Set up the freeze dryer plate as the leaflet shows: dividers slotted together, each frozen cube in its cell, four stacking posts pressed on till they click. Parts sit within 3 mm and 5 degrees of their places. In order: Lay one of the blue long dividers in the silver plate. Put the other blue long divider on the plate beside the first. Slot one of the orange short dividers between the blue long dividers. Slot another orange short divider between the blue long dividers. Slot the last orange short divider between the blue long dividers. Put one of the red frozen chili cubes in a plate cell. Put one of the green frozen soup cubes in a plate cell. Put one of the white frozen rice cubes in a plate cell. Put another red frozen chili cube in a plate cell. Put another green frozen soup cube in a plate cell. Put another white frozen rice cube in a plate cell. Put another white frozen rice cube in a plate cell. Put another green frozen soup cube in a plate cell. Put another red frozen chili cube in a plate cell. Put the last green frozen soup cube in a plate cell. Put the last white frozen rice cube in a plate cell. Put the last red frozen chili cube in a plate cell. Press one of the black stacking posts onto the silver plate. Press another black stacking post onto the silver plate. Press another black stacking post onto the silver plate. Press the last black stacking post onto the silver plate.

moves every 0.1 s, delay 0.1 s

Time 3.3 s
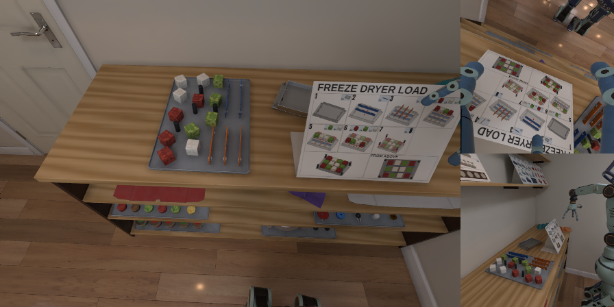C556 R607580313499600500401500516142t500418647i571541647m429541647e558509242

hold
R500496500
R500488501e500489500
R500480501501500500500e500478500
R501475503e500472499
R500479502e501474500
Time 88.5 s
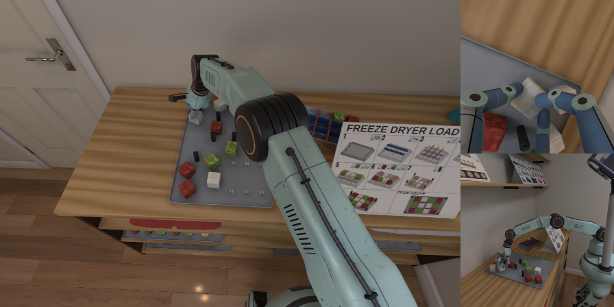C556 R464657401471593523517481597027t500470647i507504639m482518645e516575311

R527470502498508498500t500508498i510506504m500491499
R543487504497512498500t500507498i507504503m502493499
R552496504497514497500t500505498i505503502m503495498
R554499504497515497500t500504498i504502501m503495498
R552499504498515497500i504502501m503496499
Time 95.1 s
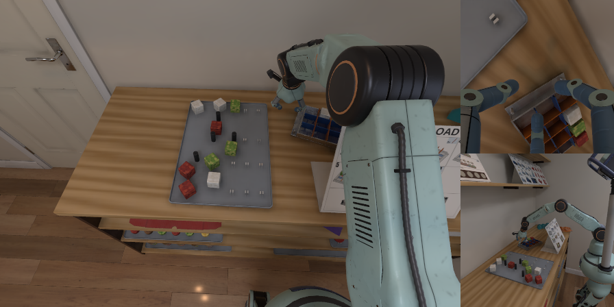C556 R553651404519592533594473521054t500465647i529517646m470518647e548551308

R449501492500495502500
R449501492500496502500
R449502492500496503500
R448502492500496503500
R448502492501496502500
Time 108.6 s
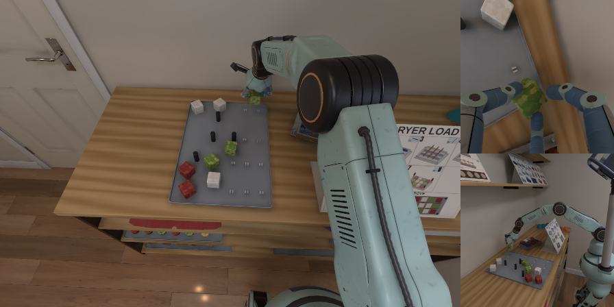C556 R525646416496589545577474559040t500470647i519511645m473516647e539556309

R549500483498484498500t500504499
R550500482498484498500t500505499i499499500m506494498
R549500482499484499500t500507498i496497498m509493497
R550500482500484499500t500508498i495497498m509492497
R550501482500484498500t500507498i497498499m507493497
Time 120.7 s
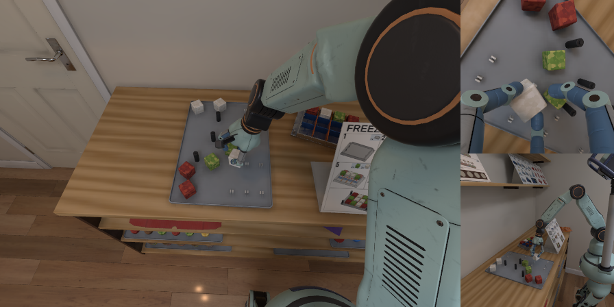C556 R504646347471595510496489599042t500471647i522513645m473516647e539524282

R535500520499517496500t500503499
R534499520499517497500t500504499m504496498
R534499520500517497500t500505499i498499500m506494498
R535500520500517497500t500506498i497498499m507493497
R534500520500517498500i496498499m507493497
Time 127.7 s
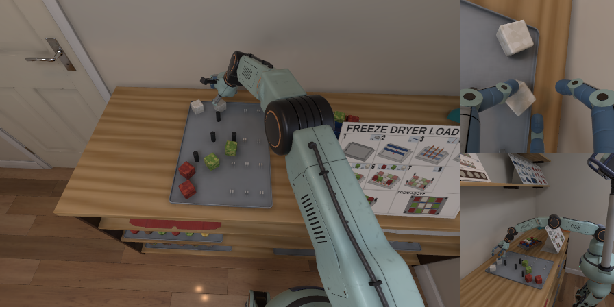C556 R487657425464582544541472587055t500465647i530518646m469518647e530581317

hold
R500506500t500499500i501501500m499500500
R500513500501500500500
R501514500
R501512500t500499500i501500500
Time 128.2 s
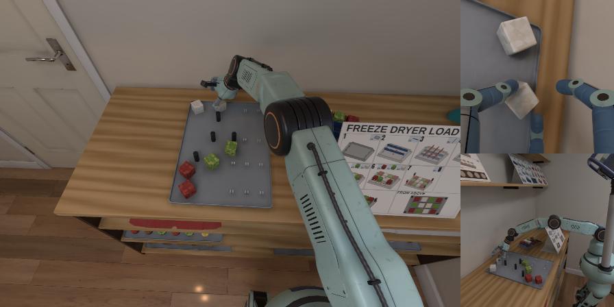C556 R487661425464582545541471586056t500464647i531518646m469518647e530582317

R501508500
R500503500
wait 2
Rt500505500i496498500m504498500
hold
Rt500505500i496498500m504498500
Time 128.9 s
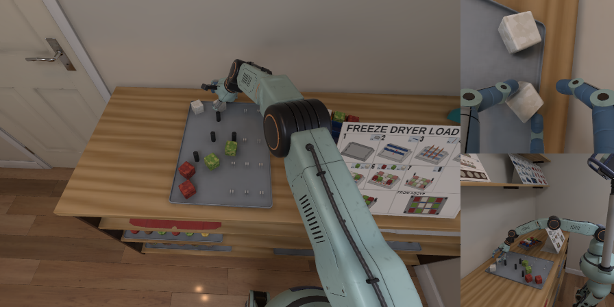C556 R487663425464582545541471586053t500466647i530518646m470517647e530583317

Rt500505500i496498500m504498500
Rt500506498i493496498m508496498
Rt500519493i477487490m524486489
Rt500529485i467480478m535478477
Rt500526488i475485484m529479481
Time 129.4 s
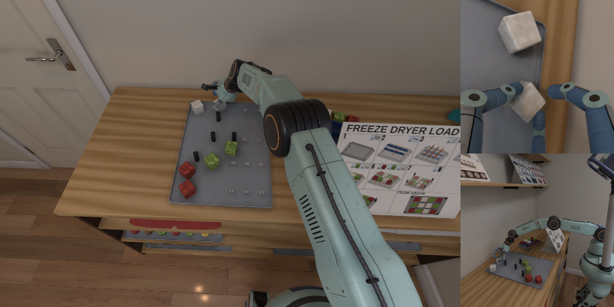C556 R487663425464582545541471586033t500472646i515509642m479518645e530584317

R500493500t500522491i491495496m518476487
R500482500t500515495i510506510m502475495
R502469499500499500500t500511497i516510513m494477499
R505459498t501509498i516509510m493482501
R517463495500498500500t501509497i512507506m496488500
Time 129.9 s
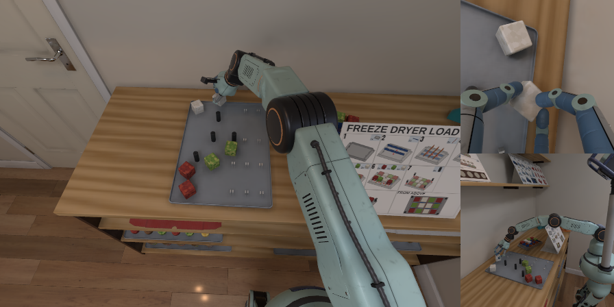C556 R488654425463582545541471587028t500470647i508505640m480517645e531579316

R534479489500496499500t500508498i509505503m501492499
R547493486500494498500t500506498i507504502m503494498
R551498485501494498500t500505498i505503501m503495498
R551500484501494499500t500504498i504502501
R550500484500493499500t500503499i503502501m503496499
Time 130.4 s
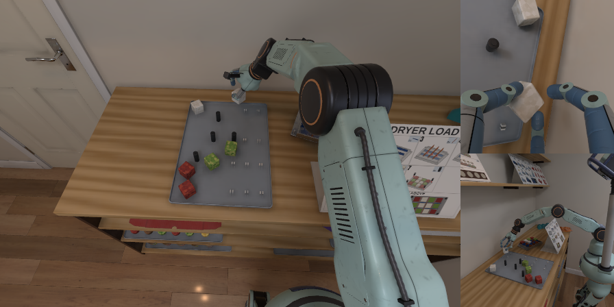C556 R509645419461581543532468589040t500471647i520512645m473516647e541561312

R551500484500493498500m504495499
R551500484501494498500t500507498i497498499m509493497
R552500484501494498500t500508498i495497498m511492496
R551501484501494499500m510492496
R550501484501494499500t500507498i499499500m506492497
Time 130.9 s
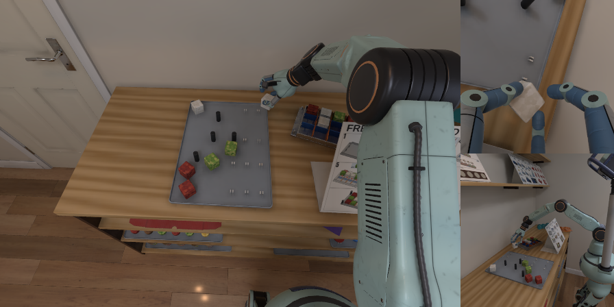C556 R537645410458581540521465592038t500471647i519511644m475517647e556553308

R550500485501493498500t500505498i502501501m504492498
R551500485501493498500t500504499i504502502m502493499
R551500484500494499500i504502501m502494499
R551500484501494499500t500503499i503502501m502496499
R551500484501494499500i503502501
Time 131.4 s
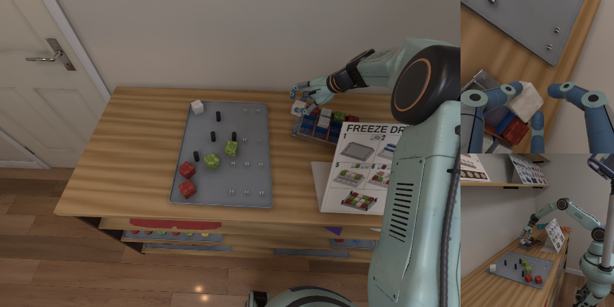C556 R565645401455581537509463592041t500470647i522512645m474516647e571551305

R552500484501494498500
R550500485501494498500t500504499i500501500m504496498
R548501486501494499500t500506499i498499499m506494498
R545502486501494499500t500507498i496498498m507494497
R535506489501496499500m507493497
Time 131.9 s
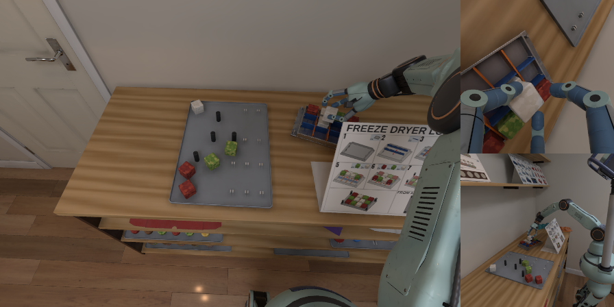C556 R592646392452581534497460592042t500470647i522513646m474516647e586554302

R522512493501498500500t500505498i499499499m506494497
R510512497i501500501m504494499
Rt500504499
R500501500t500506498i499500500m505493498
Ri498499499m507492497
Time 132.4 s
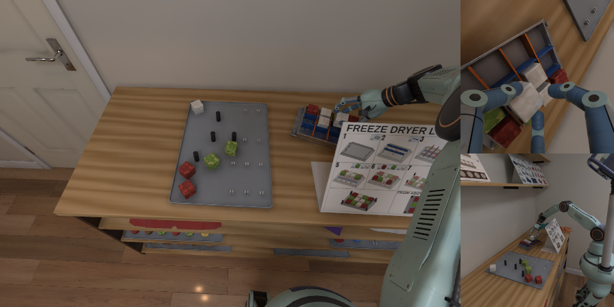C556 R601650390452581533494459591041t500470647i521512645m474516647e592559302

Ri499500500m506493498
Rt500505499i501500500m504494498
Ri502501501
R500504500501499501500t500504499m504495498
R502512499502499503500t500504499i502501501m503495499
R502518499502500504500t500503499m503496499
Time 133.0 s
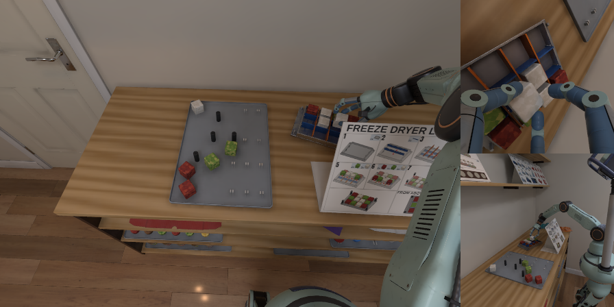C556 R601651390450580534494458591041t500470647i521512645m474516647e592559302

R501518500i502501500
R501516500501500501500i502501500m503497499
R500515500
R500511500t500504499i499499500m505495498
R500506500t500506498i496498499m507494497
